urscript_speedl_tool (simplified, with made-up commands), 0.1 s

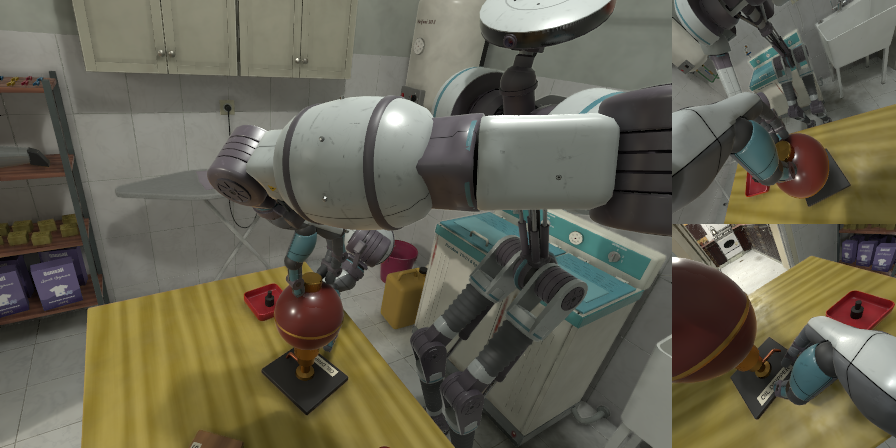R 11 602 609, 6 65 -76, -95 27 16, 14, tips 21 35 153, 23 84 155, 9 54 93. L -5 392 548, 1 100 -1, -71 0 -71, 47, tips 22 -24 153, 30 -91 155, 6 -92 154. Camera 639, 4 45 89, 100 -9 0

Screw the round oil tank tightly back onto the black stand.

right: speedl(in_tool([0.000, -0.001, 0.000, 0.00, 0.00, 0.00]), a=5)
right: rq_move(201)
right: set_thumb([0.000, 0.000, 0.000])
right: set_index([0.005, -0.010, 0.002])
right: set_middle([0.000, 0.000, 0.000])
left: speedl(in_tool([-0.005, -0.009, -0.002, 0.00, -0.01, -2.02]), a=5)
left: rq_move(157)
left: set_thumb([0.000, 0.000, 0.000])
left: set_index([0.000, 0.000, 0.000])
left: set_middle([0.000, 0.000, 0.000])
